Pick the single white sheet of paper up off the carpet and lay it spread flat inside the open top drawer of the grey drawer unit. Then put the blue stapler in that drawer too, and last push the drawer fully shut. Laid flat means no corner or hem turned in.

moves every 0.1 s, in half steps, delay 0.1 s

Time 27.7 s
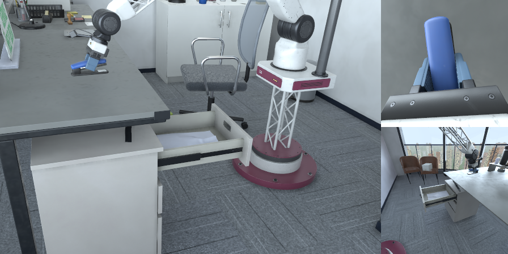C526 R412610597464590477455505589036e546485683

R611498499500494500500
R611498497500494498500
R611498499502494498500
R611498497502492500500
R611498499500492500500
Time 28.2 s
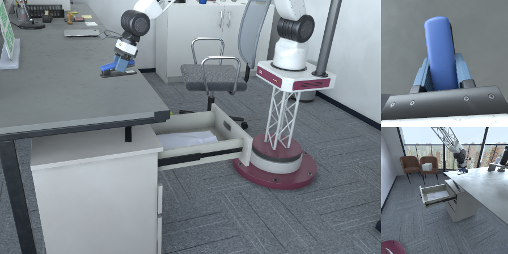C526 R442609597465591475450505587036e562470685

R611498499500492500500
R611498499500492500500
R611498499500492498500
R611500497500492498500
R609502497500490500500
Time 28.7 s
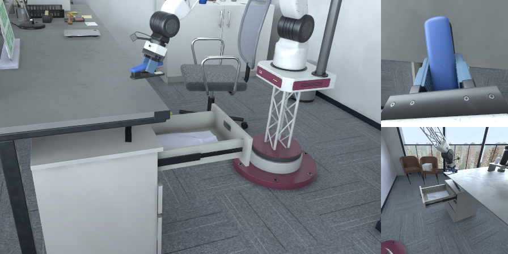C526 R472609597468591473444505583036e578459687

R605520497500490500500
R599540498500492500500
R581564494500492500500
R559586494500494498500
R533602493
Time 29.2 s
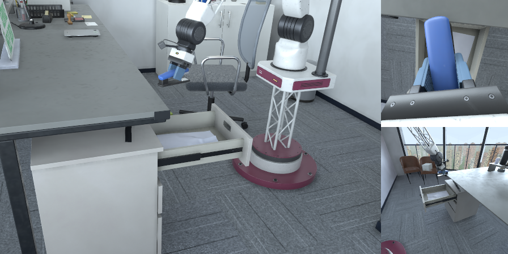C526 R496620595470591470438505578036e585459683

R513606493500498500500e461552452
R503608494
R499608494
R495608493
R489604493
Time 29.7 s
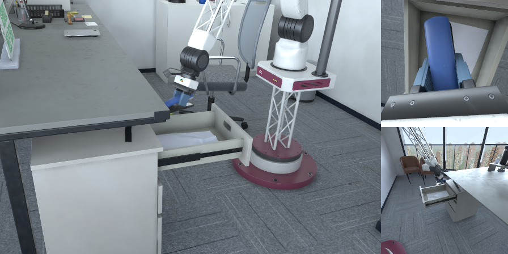C526 R499646594470591470437505577036e577472673

R485600492
R483596492
R481590492
R483584494500502500500e476578481
R486568497e488570495
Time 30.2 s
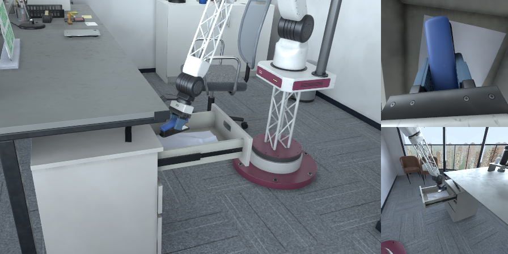C526 R495672591470591470437505577036e566492663

R492552499e496556500
R496538500e498540500
R500532500e500532500
R500518500
R500508500
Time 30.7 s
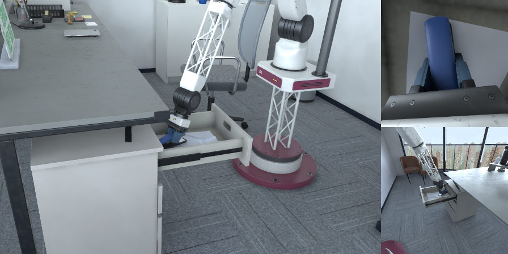C526 R493687591470591470437505578036e564506662

hold
hold
hold
Re507506509
R500500500500500500523
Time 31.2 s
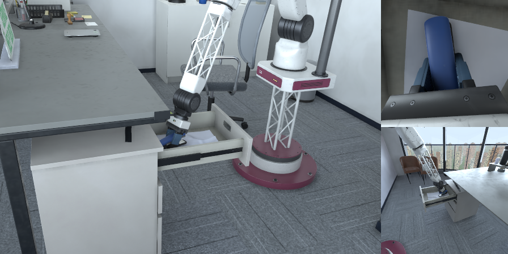C526 R493688591470591470437505578036e564508662

hold
hold
hold
hold
hold
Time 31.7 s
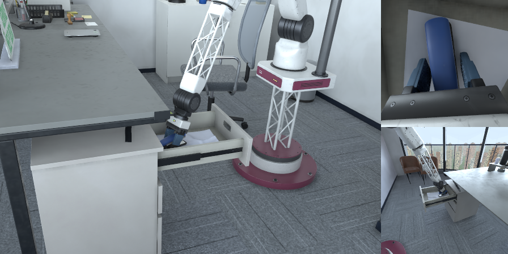C526 R493688591470591470437505578058e565508663

hold
R502492502
R505482507
R511464513
R518448518
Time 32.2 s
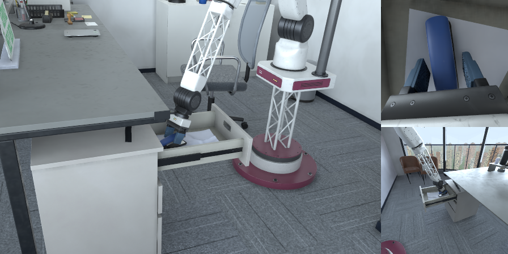C526 R495684592470591470437505578059e566504664

R528436523
R538430526502498498500
R551428531506496497500
R563428535509494495460
R572434542507494493460
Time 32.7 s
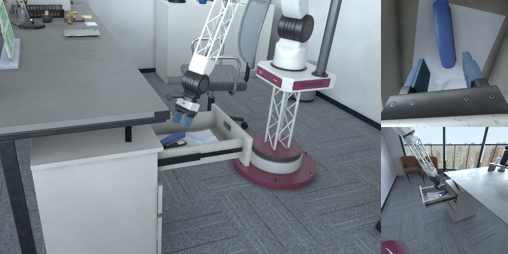C526 R506666600473592473436503576059e577486672

R578440546505498492460
R583454551503504494500
R587470555498508496500
R588484561494512497460
R588492561492516497467e541462528
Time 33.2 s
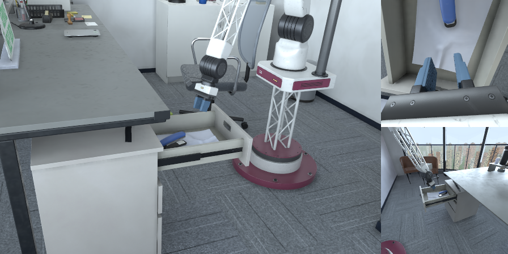C526 R528655614475593473439507579019e590471682

R590498564490516497500e533462515
R588498561490516497500
R588502563490516497500
R586506563490514499500
R586514563490510501500
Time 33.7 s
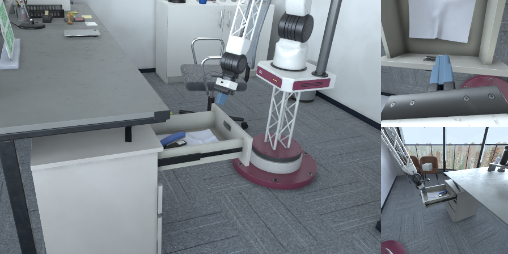C526 R551655631473591468451515586000e600463688

R584518561488508501500
R574536558488506501500
R561558549490504503500
R533578528492504503500
R505588509494504503500
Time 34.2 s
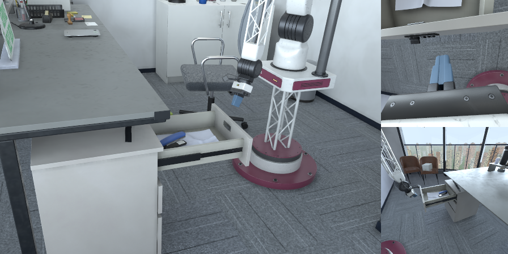C526 R568667643469587461456523587000e602470686

R483576494496502504500
R469554489498502502500
R467530487498504500500
R473514491
R483504494
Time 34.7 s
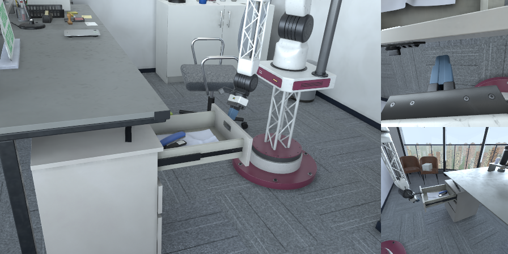C526 R563680641467585460458525587000e594482679

hold
hold
hold
R496500498
R490498497502500500500
R484498494
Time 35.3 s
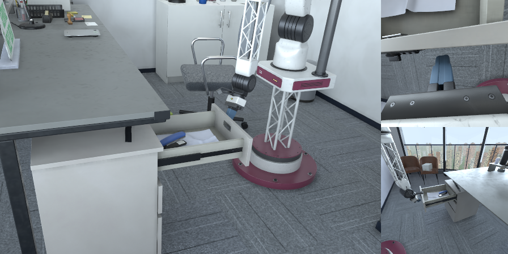C526 R560680641467585460458524587000e592482679

R483498494502500502500
R479498492
R475498489
R459498484500502500500
R444498478502504502500
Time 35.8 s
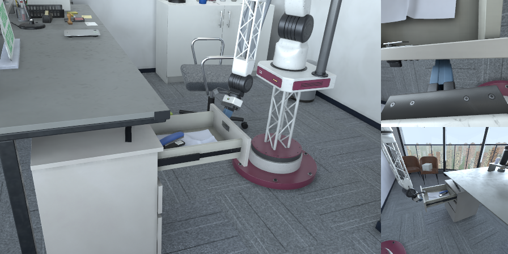C526 R554680638466586461458523588000e589483679

R426498472
R415498467502502502500
R407498464502502502500
R403498462
R403498464502502504500
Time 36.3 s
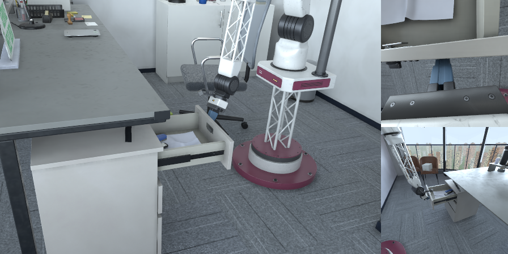C526 R532679630464586464460521589000e580486679

R405498464
R405498464502502502500
R405500464502502502500
R405498464
R407500464502500502500
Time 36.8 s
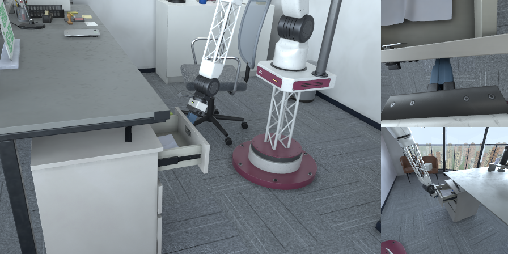C526 R507679621462586466460519590000e570492678

R407500464502500504500
R407498464502500504500
R413498467502500502500
R421498470502500502500
R432500475502500502500
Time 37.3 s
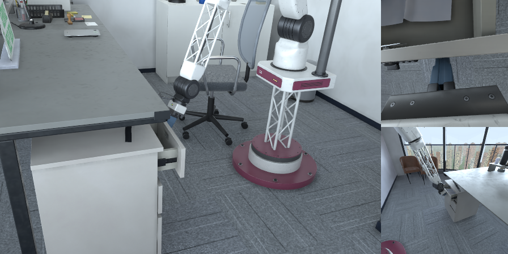C526 R486679613460586467460516590000e562497676

R444500478
R452500481
R459500484
R467500487
R473500489
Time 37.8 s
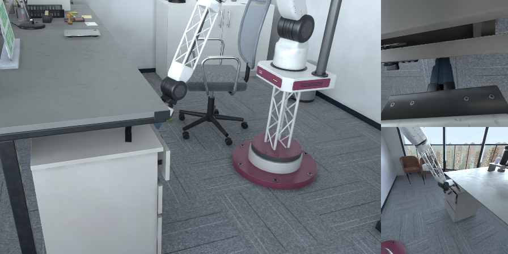C526 R471679607460586468460515590000e556503675

R477498492
R483498494
R490500497502500502500
hold
hold
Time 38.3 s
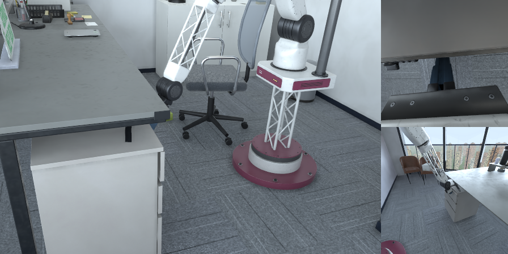C526 R468679606459586468460515590000e554504674

hold
R498500500
hold
R496500500
R496500500
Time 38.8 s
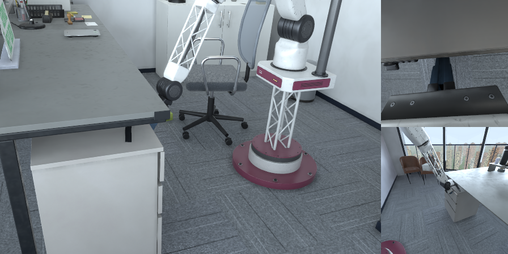C526 R467679606459586468460514590000e554504674

R496500500
R496500498
R496500498
R496500500
R496500500
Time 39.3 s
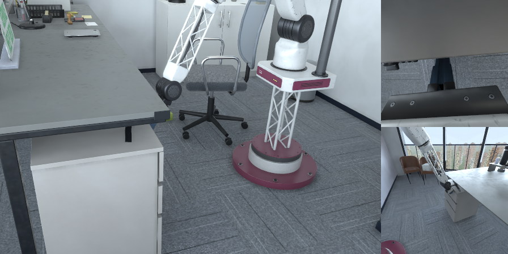C526 R467679606459586468460514591000e553504673

R496500500
R496500500
R496500500
R494500499
R494500497
R500500500
hold
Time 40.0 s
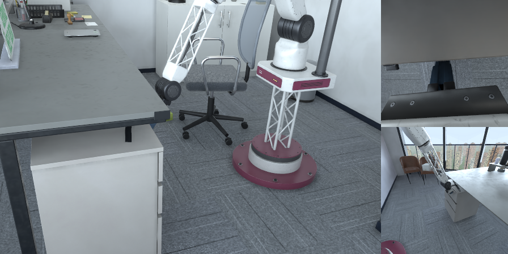C526 R466679605459586469460514590000e553505674

hold
hold
hold
hold
R512502505
R523500510
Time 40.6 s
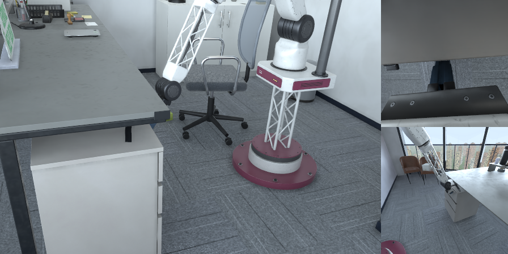C526 R466679605459586468460514590000e553504673

R541494516
R556486520500500498540
R572478525500500498540
R581468530500500500540
R583462533500500500540
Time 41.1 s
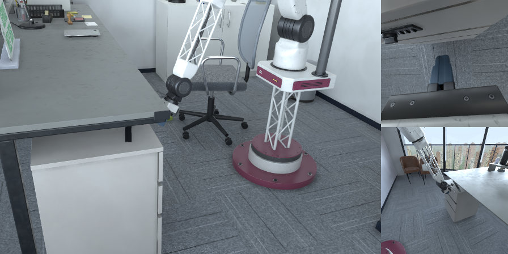C526 R481675611459586468460514590000e559498675

R575458530500500500540
R562464524500500500540
R548472519500500500540
R531482511500500500540
R517488506500500500533
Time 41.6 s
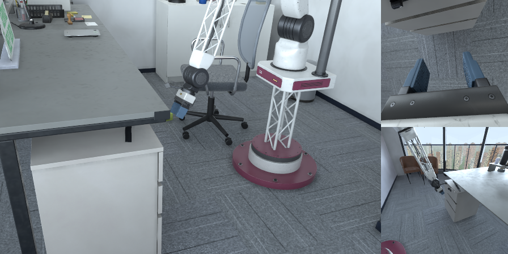C526 R498666617459585468460515590068e570485680

hold
hold
hold
hold
R500500500
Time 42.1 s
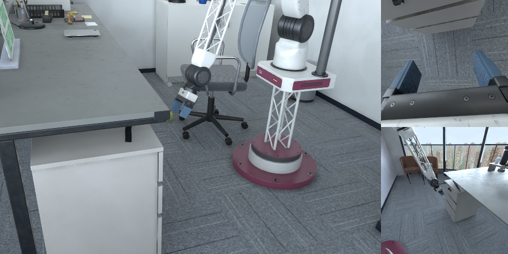C526 R499665618459585468460514590093e572483680

hold
hold
hold
hold
hold
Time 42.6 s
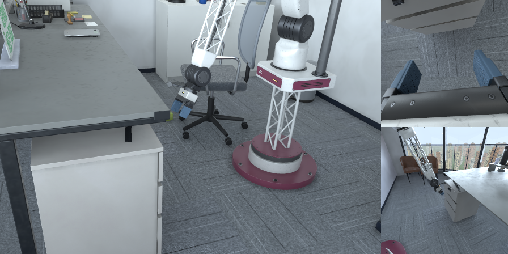C526 R499665618459585468460514590093e572483680

done
